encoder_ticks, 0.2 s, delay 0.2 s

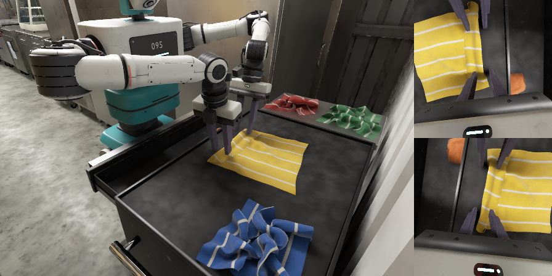R joints 99 29 -99 99 -79 73 -25, 457 -50 986, 1 20 -98, 100 5 2, 36. L joints 104 36 -106 105 -77 68 -22, 451 92 985, 3 -21 -98, -100 -5 -2, 36. Torso joints 402. Base. Camera 780 -538 1382, -52 67 -53, 79 61 0
3171,2378,925,3171,1146,2883,1765,36,3236,2461,844,3242,1169,2827,1799,36,402,0,0,2048

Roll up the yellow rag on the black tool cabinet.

3158,2377,919,3170,1135,2872,1764,36,3222,2460,838,3242,1155,2815,1800,36,402,0,0,2048
